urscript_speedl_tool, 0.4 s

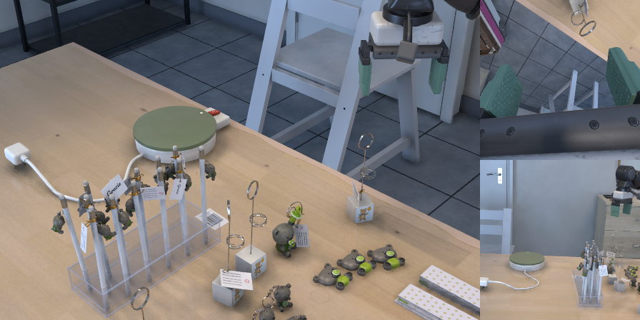R 229 494 959, 0 100 0, -100 0 0, 94. Camera 748, -1 55 84, 100 2 0

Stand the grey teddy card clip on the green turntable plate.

speedl(in_tool([0.018, 0.033, 0.021, -0.01, 0.04, 0.11]), a=5)
rq_move(109)
